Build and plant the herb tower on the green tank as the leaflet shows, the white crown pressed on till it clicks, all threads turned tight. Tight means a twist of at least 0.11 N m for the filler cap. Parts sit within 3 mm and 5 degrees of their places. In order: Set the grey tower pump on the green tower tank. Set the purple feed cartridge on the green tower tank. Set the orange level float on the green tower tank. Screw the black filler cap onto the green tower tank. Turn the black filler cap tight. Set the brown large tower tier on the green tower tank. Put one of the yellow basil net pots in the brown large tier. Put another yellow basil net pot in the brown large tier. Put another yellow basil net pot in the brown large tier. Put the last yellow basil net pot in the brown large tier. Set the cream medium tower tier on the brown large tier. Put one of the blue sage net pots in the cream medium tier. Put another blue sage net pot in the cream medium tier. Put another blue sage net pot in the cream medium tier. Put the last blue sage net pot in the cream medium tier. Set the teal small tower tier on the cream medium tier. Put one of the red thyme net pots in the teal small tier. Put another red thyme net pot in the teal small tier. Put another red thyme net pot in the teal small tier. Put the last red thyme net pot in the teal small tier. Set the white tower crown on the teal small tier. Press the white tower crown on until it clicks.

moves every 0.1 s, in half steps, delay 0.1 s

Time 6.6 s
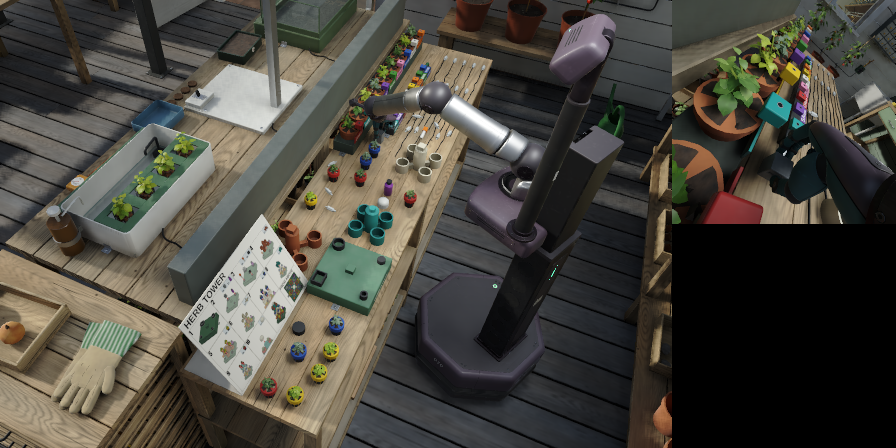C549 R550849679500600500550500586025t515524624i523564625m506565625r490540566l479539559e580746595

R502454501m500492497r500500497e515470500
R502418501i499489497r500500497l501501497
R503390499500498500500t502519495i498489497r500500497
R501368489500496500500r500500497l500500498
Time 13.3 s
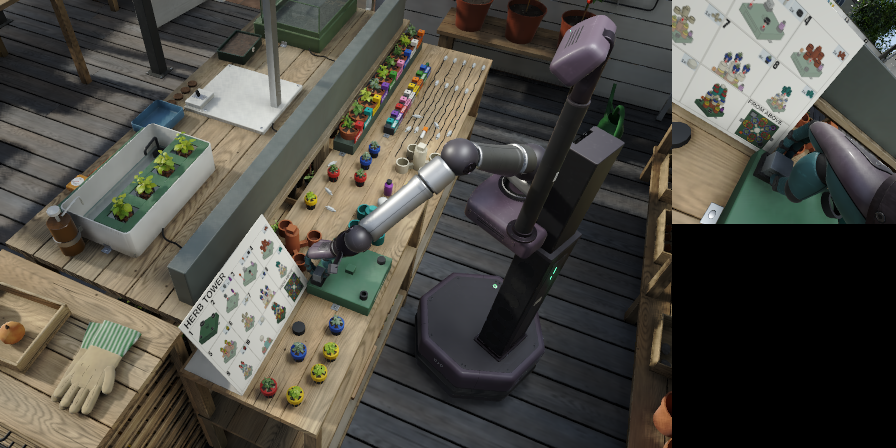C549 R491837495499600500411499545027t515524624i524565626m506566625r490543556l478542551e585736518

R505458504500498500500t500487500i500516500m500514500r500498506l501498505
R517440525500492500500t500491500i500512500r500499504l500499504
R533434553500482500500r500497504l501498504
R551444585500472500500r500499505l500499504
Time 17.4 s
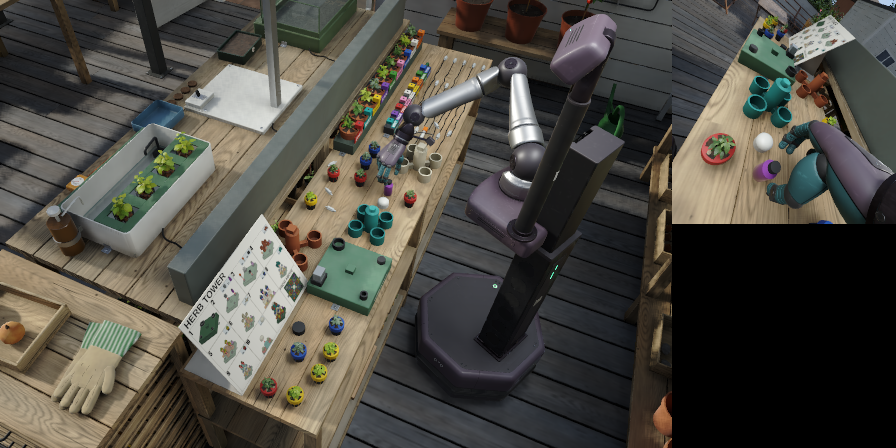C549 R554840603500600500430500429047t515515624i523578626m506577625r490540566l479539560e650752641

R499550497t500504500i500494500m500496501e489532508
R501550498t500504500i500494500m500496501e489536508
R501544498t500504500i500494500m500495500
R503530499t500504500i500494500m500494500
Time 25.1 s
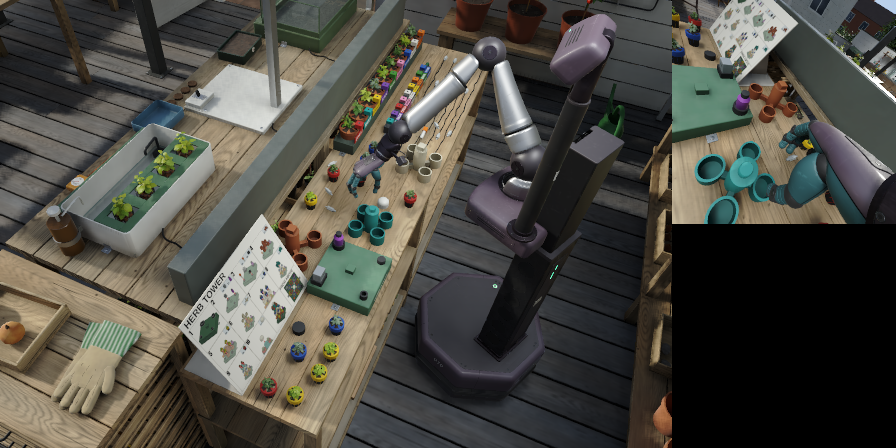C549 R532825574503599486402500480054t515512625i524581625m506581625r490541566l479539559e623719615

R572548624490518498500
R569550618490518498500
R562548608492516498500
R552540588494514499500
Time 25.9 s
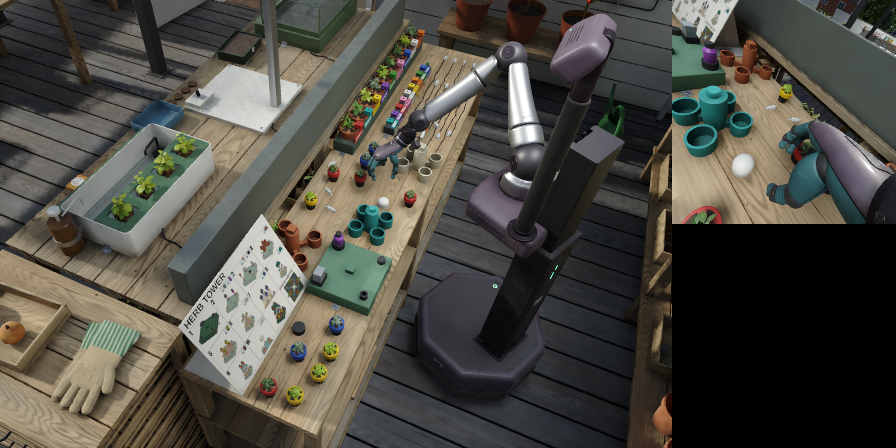C549 R548837604501597477400500494054t515512625i524581625m506581625r490541566l479539559e644734633

hold
R503500499
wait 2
Rt500498500i499504501m500495498
Rt500490501i497512502m499482489
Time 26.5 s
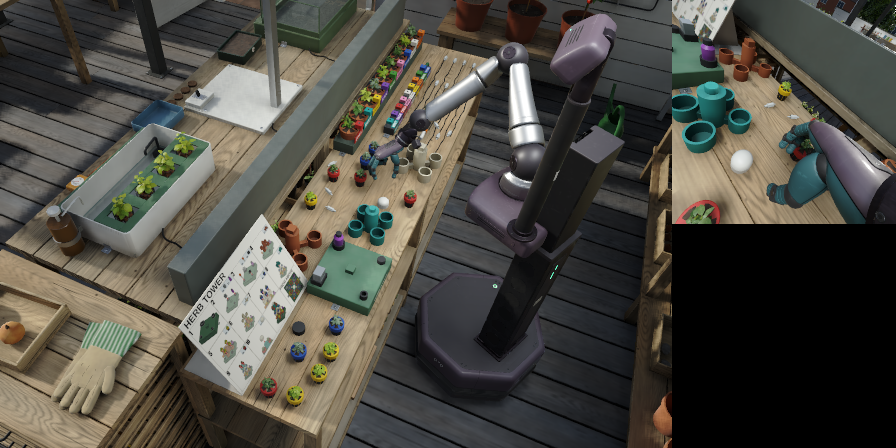C549 R549838604501597477400500495054t515512625i524581625m506581625r490541566l479539559e645734633

Rt500482500i494519500m499469471
Rt500479498i494519497m500469458
Rt500485498i494512497m501483464
Ri497506498m501494479
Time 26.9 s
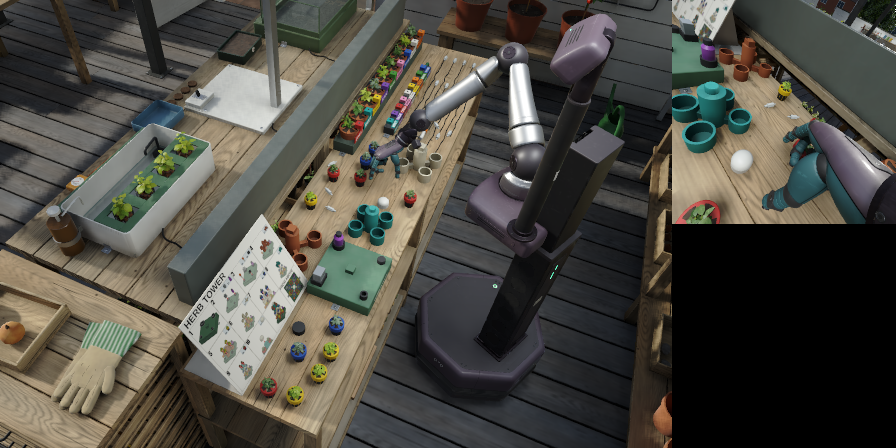C549 R549838604501597477400500495066t515493624i518602625m506546589r490541566l479539559e645734633

Rm500499491
hold
R502496501t500510501i499494502
R503480504t500516502i499488502
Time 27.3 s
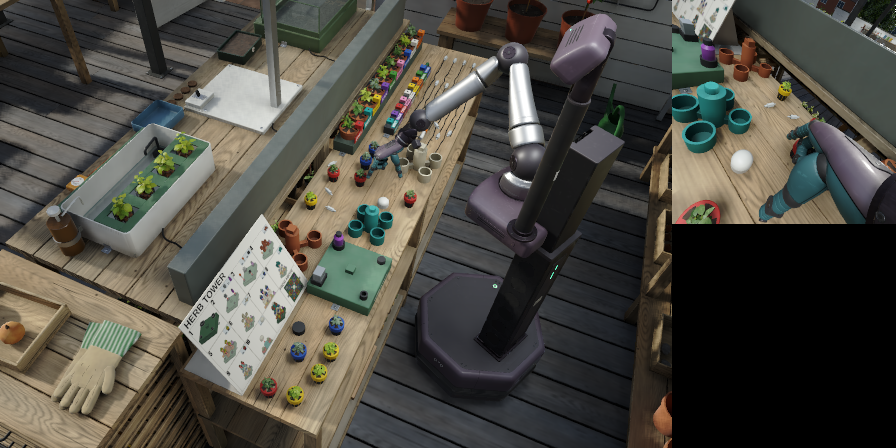C549 R549838604501597477400500494071t515488623i515606624m506544575r490541566l479539559e645734633

R508462512498502499500t500515501
R525452540496508500500t500512500i500489500
R543450573494512499500t500510500i500490500
R562454604491516500500t500513500i501490500
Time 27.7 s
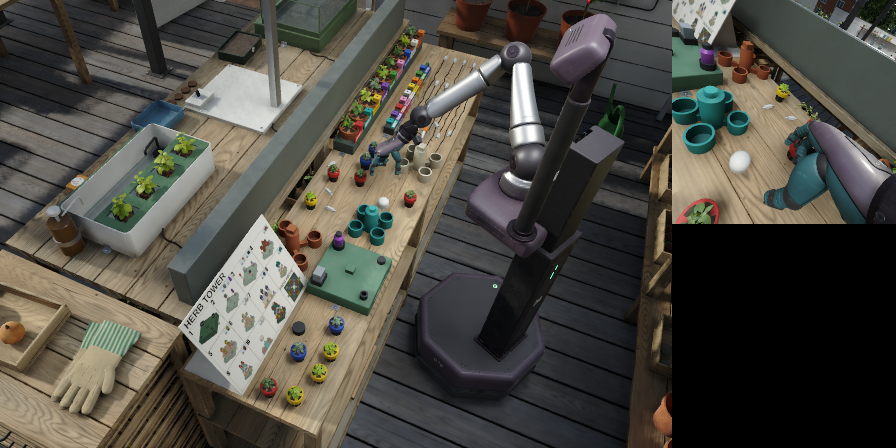C549 R550833607501597476400500497046t515507625i515591626m506544575r490541566l479539559e652733633

R570456621491518500500t500512500i500490500
R575458628488518501500i500490500e619544505
R576462630488520501500t500501500i500495500e608546500
R577472633488520501500t500501500i500495500e596550498
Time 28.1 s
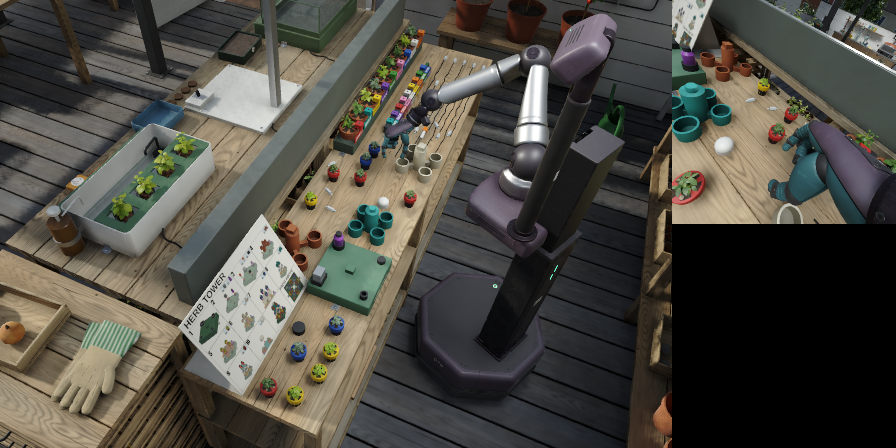C549 R561826626498596471400500506027t515519625i515578626m506544575r490541566l479539559e671739634

R579482634488520501500t500503499i500495499r500500499e580550498
R577498633490520502500t501514497i502485497m500500497r500500497l500501498e566552500
R577512633490520502500t500505499i500493499m500500499r500500499l500501500e555556501
R576528630490520502500t500497501i500502501m500500501r500500501l500500501e544564505
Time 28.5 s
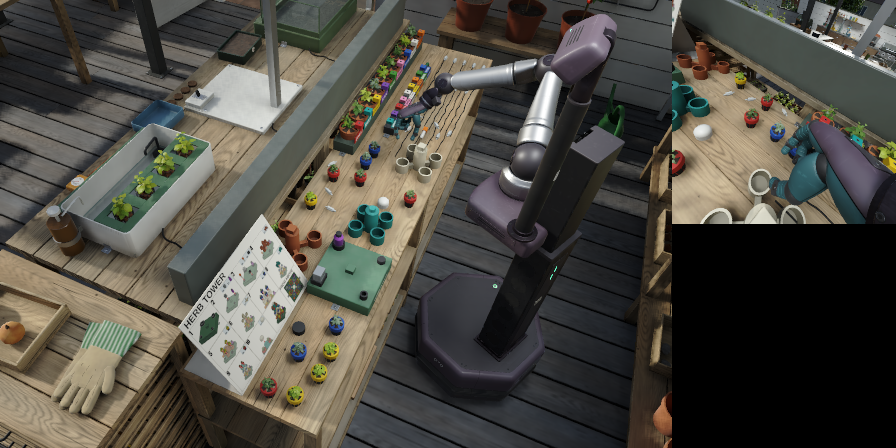C549 R572823647494594466401500517015t515526623i516568624m506544573r490541565l479539558e682747633

R577540628490520502500m500500502e534568507
R574552625490518502500e524576511
R573562622491518500500t500498500e515576511
R569570618490518502500
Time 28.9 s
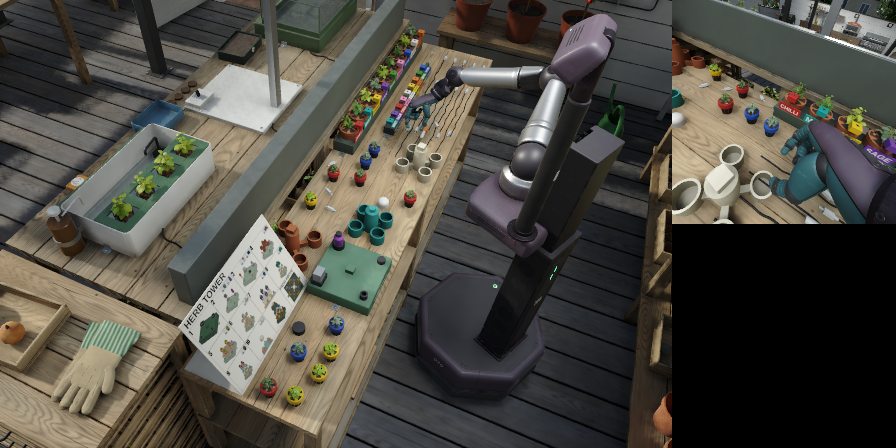C549 R584829667489592462404500527023t515520625i516573626m506544574r490540566l478539560e687759635

R568574615492518503500
R564574609492518503500
R561568601495516502500
R550556583495512502500
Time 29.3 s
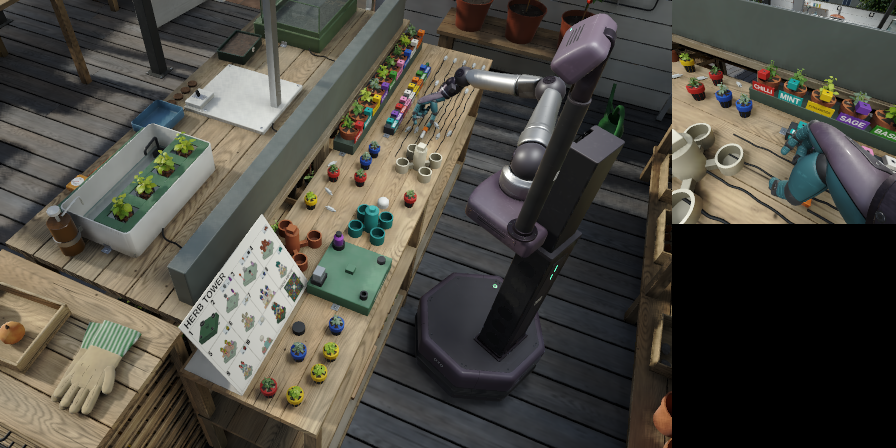C549 R594841685483589458407500536024t515520624i516573626m506544574r490540566l478539560e686771637

R538542562497510501500
R523526535
R512512517
hold
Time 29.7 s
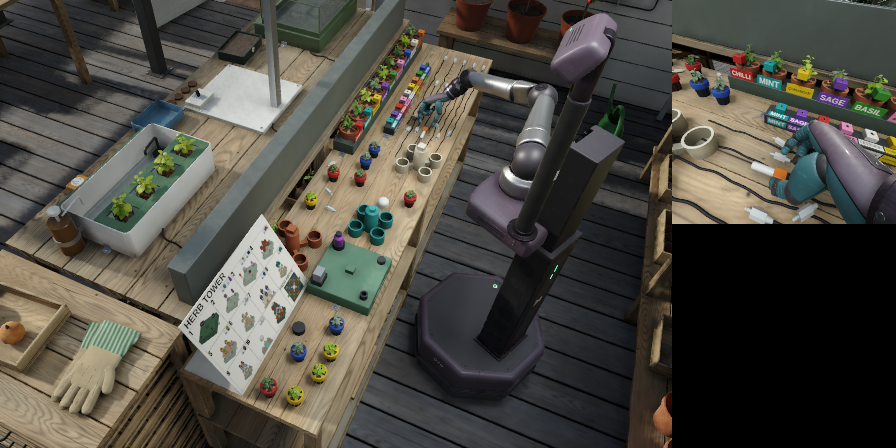C549 R600847695480588457409500541024t515520624i516573626m506544574r490540566l478539560e683776638

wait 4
R499498497
R497498496
hold
hold
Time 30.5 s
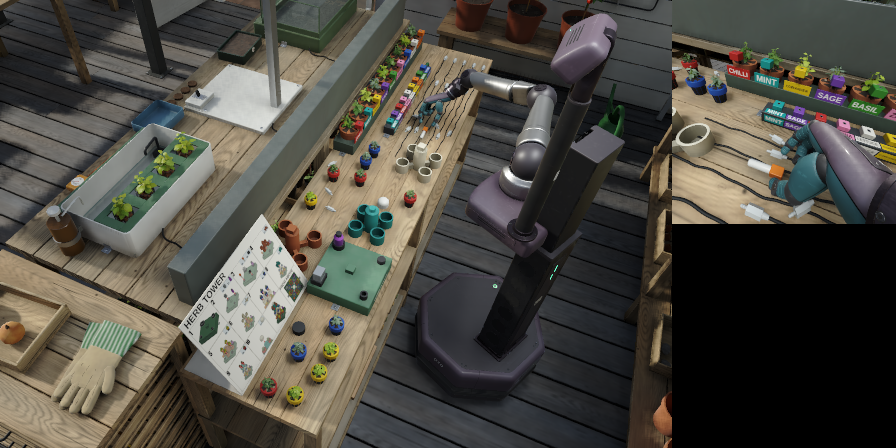C549 R600848695481588458409500541024t515520624i516573626m506544574r490540566l478539560e683776638

hold
R499508497t500506500i499494500
R499518497
R499532497i500494500
R499538497t500505500i500493500
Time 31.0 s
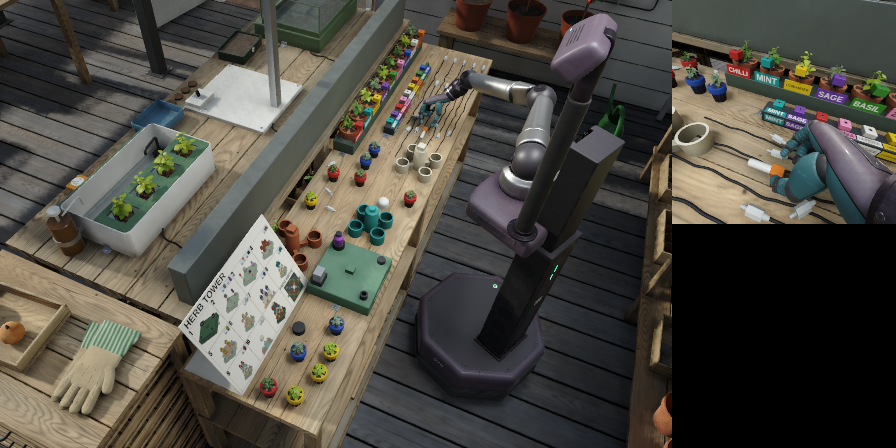C549 R600850695481588458409500541016t515525624i515568626m506544574r490540566l478539560e683778638

R499538497500500500500t500504500i501493500
R499532497t500504500i501493500
R499522497t500504500i501493500
Rt500504500i501493500
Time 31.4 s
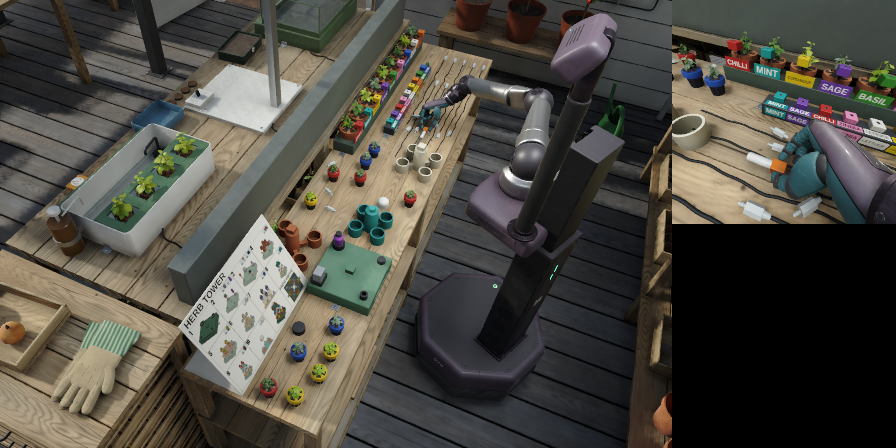C549 R600856695481588457409500541008t515529625i516560626m506544574r490540566l478539560e681781639

Rt500502500i500496499
Rt500507498i501492497m500500498r500500498l501500499
Rt501513496i502487495m500500497r500500497l501500497
Rt501515495i502485494m500500497
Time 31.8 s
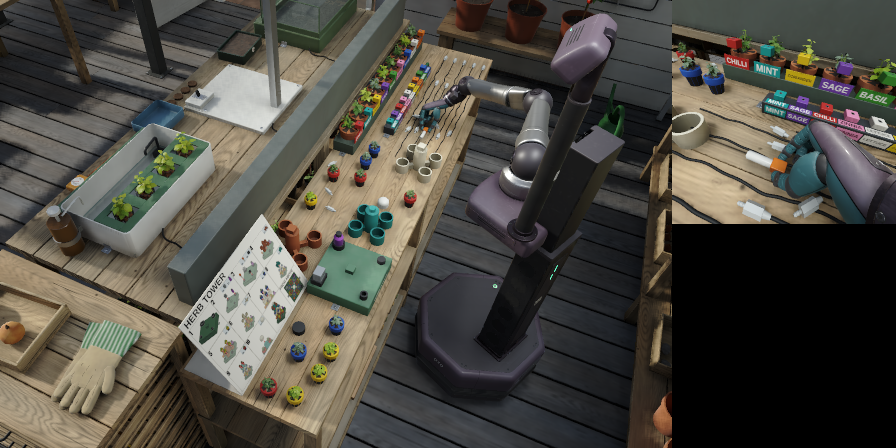C549 R600856695481588457409500541006t516530625i516559626m506544573r490540565l479539559e681782639

Rt501516495i503484494m500500497r500500497l501500497
Ri502484494m500500497r500500497l501500497
Rt501515496m500500497
R501496498m500500497r500500497l500500498
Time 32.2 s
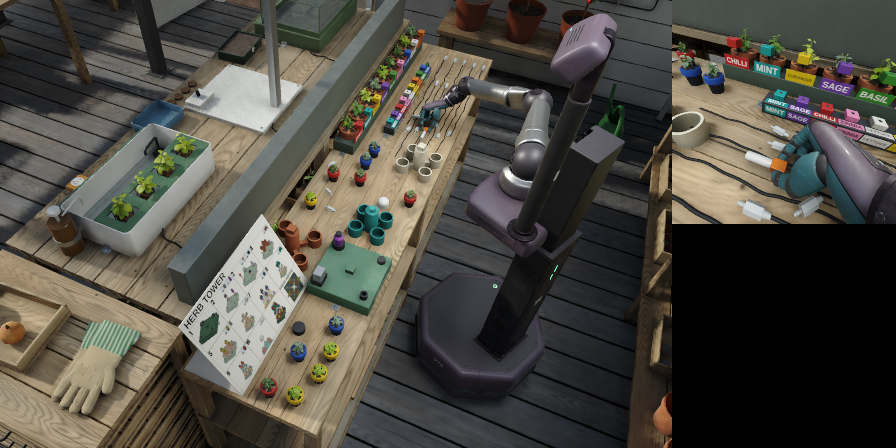C549 R600856695481588457409500541005t515531624i516558626m506544569r490540561l479539555e681782639

R501480498m500500497l500500498e505494498
R499460497e511484496
R492428488503498499500m500500497r500501497l500501498
R483408475505496498500
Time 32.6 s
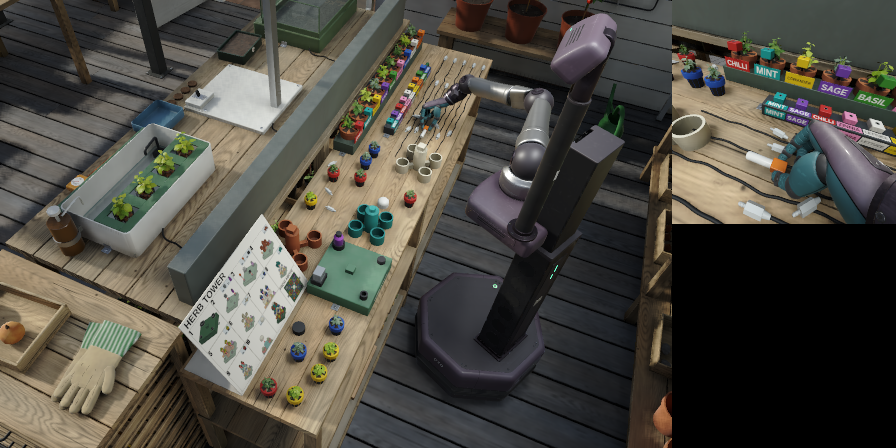C549 R600852695481588458409500541006t515530624i516558626m506544566r490540559l479539553e683779638

R460412444511488496500
R440430415516482494500m500501498r499501499l500501499
R423454391521476492500
R415468379524472491500e492430494
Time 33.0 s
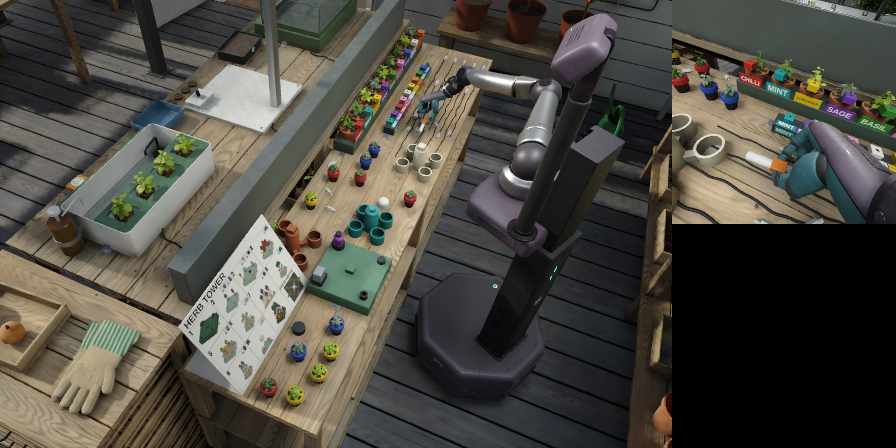C549 R592840685486592463406500534006t515530624i516558626m506545564r490542557l478541551e685767637

R413476374526472492500m500500499r500502499l500501499e482434496
R413480369525472494500
R416480368527472495500
R421480366526472497500
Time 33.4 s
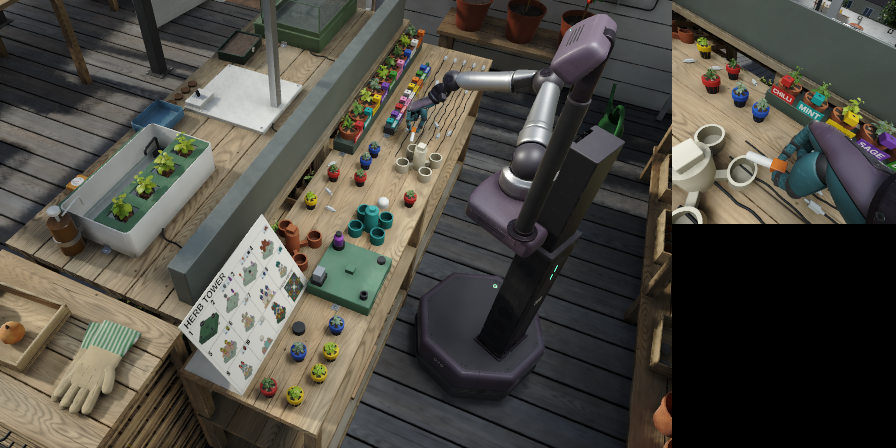C549 R579837666495597475402500519006t515530624i516558626m506545563r490543556l478542551e681756637

R425480363528470497500
R433482361528470497500
R439482357529470500500
R445482362527472499500e423410475
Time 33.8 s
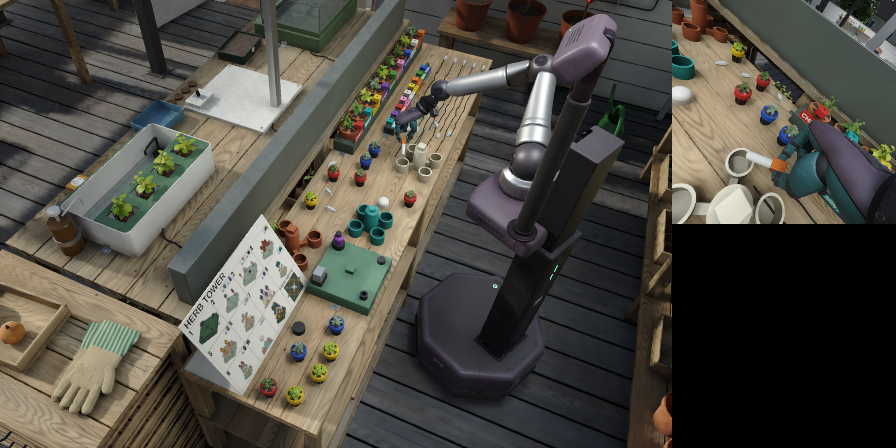C549 R567834645500599490400500503006t515530624i516558626m506545563r490543556l478542550e671742635

R462486396520480500500e444432478
R480492440511488501500e465462486
hold
hold
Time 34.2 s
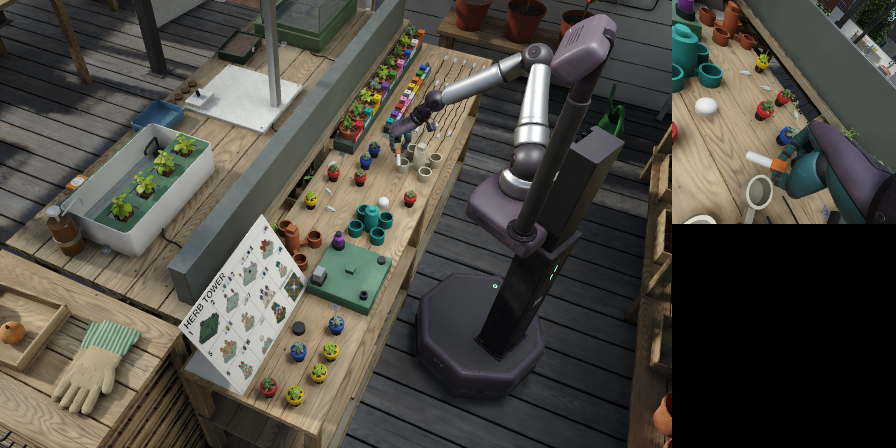C549 R563833633500600498400500495006t515530624i516558626m506545563r490543556l478542550e664733632

R501498498
hold
R500498491502498501500
R488494455508492502500
R476488409517482501500
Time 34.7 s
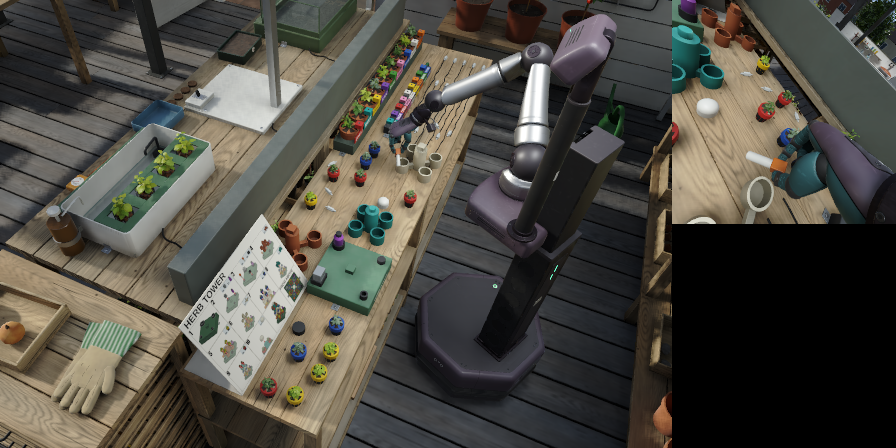C549 R562832632500600499400500493006t515530624i516558626m506545563r490543556l478542550e663732631

R467484372523476502500
R466482354527472504500
R469484353526472506500
R474482358526472506500
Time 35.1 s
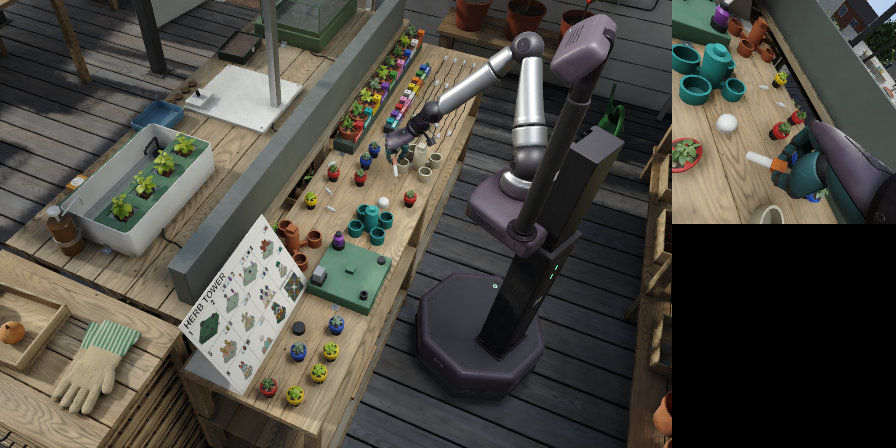C549 R557831612498599512402500480006t515530624i516558626m506545563r490543556l478542550e644713617

R475482360525472507500e367406326
R473478359526472510500e393430331
R473478359525472512500e419452347
R475480360525472512500e437466360
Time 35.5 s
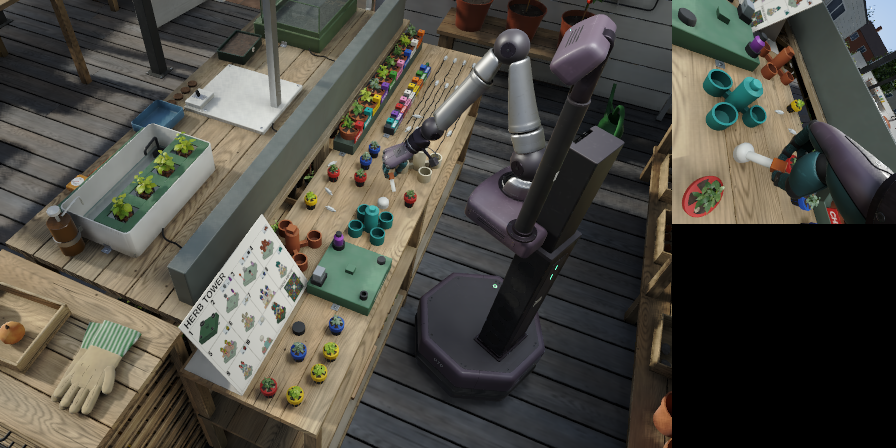C549 R552828590491596525406500465006t515530624i516558626m506545563r490543556l478542550e625700590

R475482358525472512500e451476364
R474484356525472512500e459482366
R473484353526472514500e467490368
R475482349526470514500
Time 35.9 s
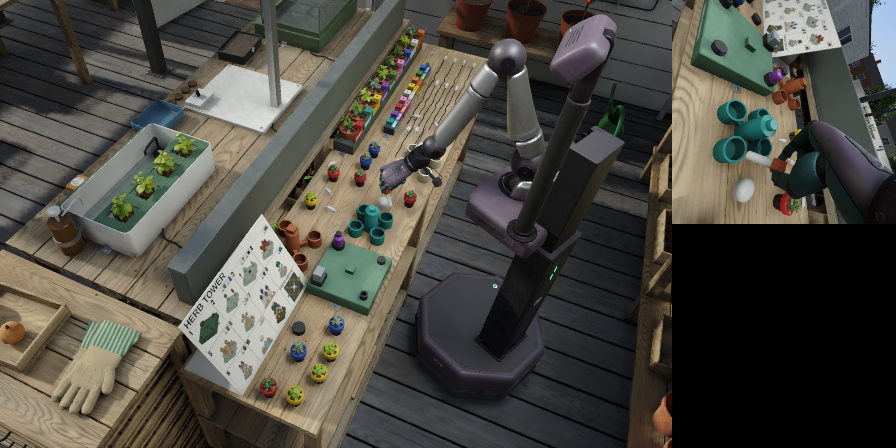C549 R547825568480591536413500451006t515530624i516558626m506545563r490543556l478542550e617697569

R475482349524470515500
R475482349523470517500
R474484351522470519500
R476484352522470519500
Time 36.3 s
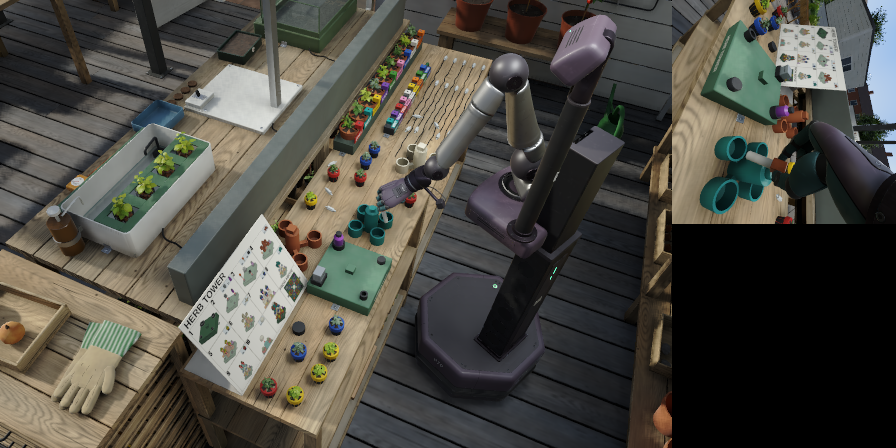C549 R542822546466584543422500438006t515530624i516558626m506545563r490543556l478542550e615697552

R476484352522470519500
R476484352519470520500
R476484352519470522500
R475486354519470522500
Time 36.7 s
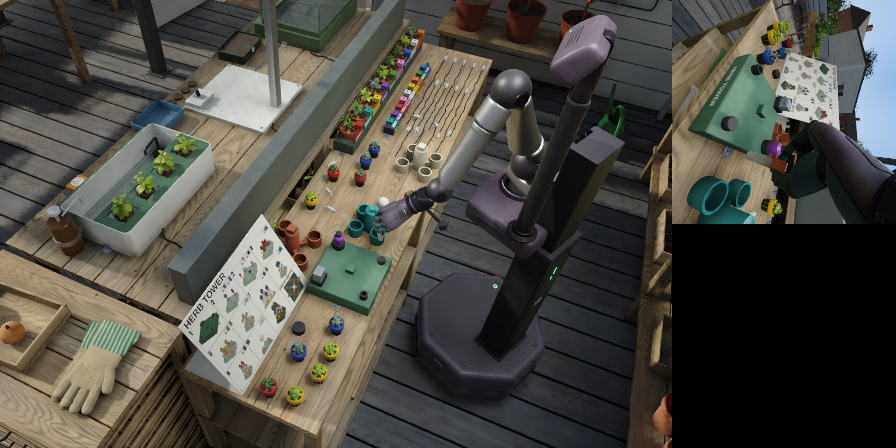C549 R537820523451574545433500426006t515530624i516558626m506545563r490543556l478542550e614700538

R475486354518470524500
R474486356518470524500
R474486356515470525500
R474484358515470525500t500516495i502485495
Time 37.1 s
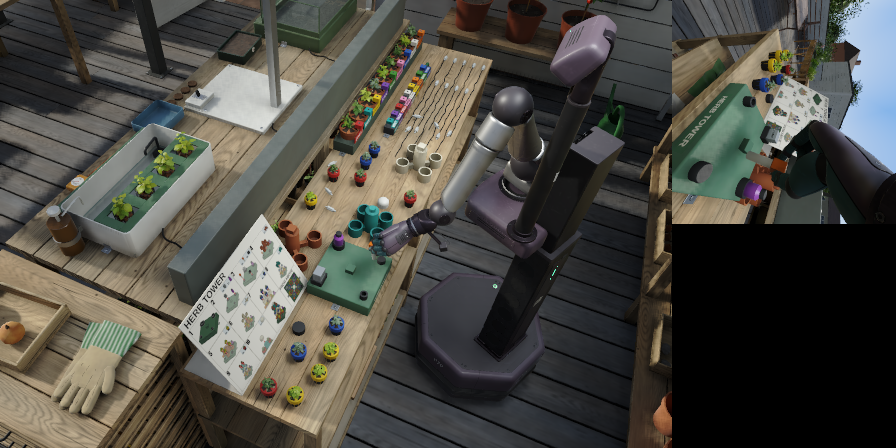C549 R531817500435563543445500416006t515530624i516558626m506545563r490543556l478542550e613704525

R477500368511474523500
R482522388510476520500
R487542419506482516500
R492552455
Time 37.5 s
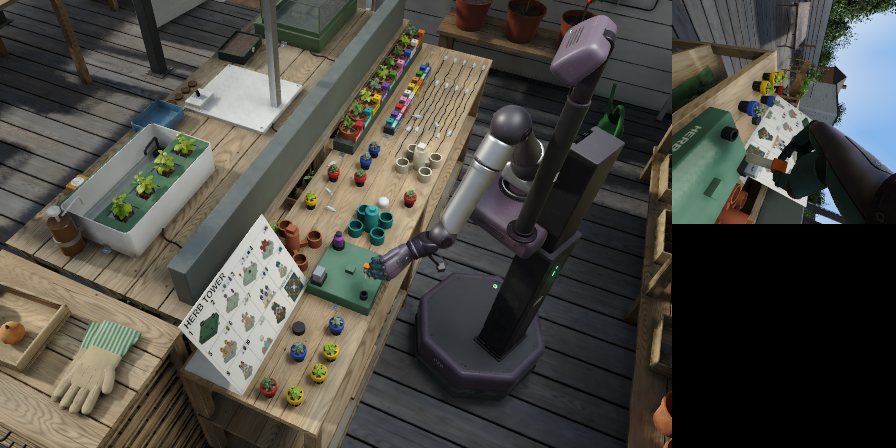C549 R527819481423552537457500410006t514531624i516559626m506545563r490543556l478542550e610711515

R498544481
R500528496
hold
Rt503515495i503484494
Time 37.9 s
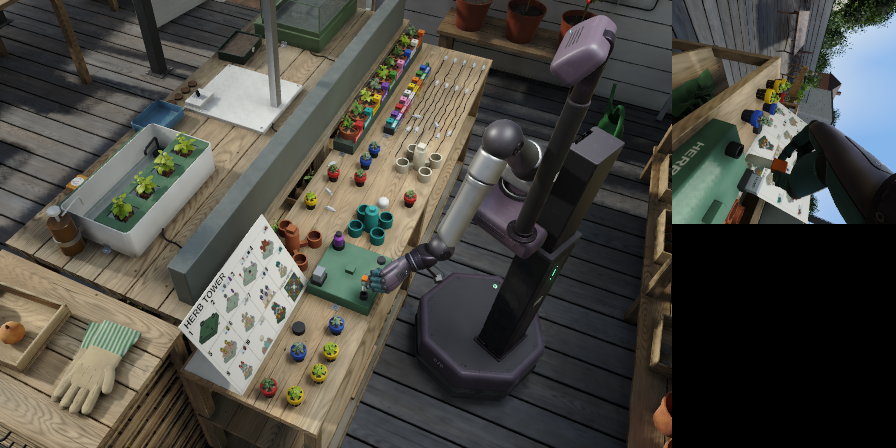C549 R527824478421551535459500409006t514531624i516559626m506545563r490543556l478542550e607716512

R502500501
hold
hold
hold
